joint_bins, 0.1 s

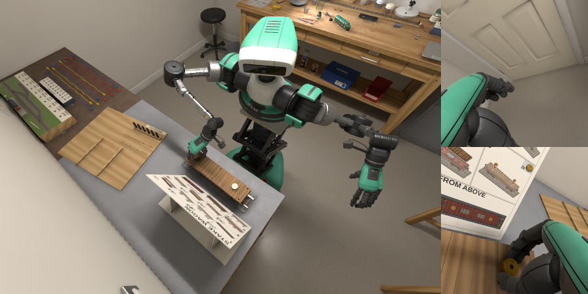R joints 118 35 -109 122 61 -89 112, 480 -86 935, 6 -2 -100, 92 -40 6, 22, tips 20 29 124, 23 65 125, 7 67 125, -10 43 56, -22 42 51. L joints 136 138 -85 131 78 -95 12, 240 540 1028, 0 0 -100, -90 -43 1, 96, tips 15 12 123, 21 -106 124, 4 -106 125, -13 -107 122, -28 -104 102. Torso joints 212. Base. Camera 777 367 1826, -39 -39 -84, -64 77 -5

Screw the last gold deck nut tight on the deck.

130 144 123 132 126 161 86 65 128 128 128 128 128 128 128 128 128 128 128 128 128 128 128 128 129 127 128 127 129 128 255 128 128 128 128 128 128 128 128 128 128 128 128 128 128 128 129 128 128 128
